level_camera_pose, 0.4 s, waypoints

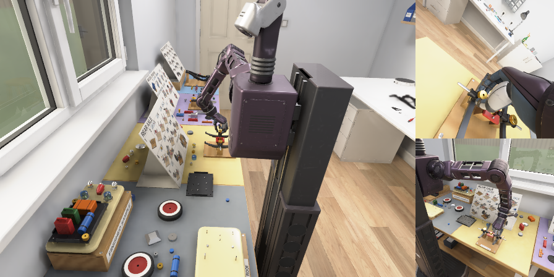R 87 643 1188, 0 100 0, 100 0 -7, 15, tips 13 25 104, 20 53 105, 5 54 105, -9 34 55, -18 33 50. Base. Camera 734, 2 50 86, 100 -3 0
R522661547500600500600500493015t500500500i500500500m500500500r500500500l500500500 B500500500

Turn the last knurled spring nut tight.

R522661547500600500566500425000t501511498i499494499m500494499r500500496l501501497
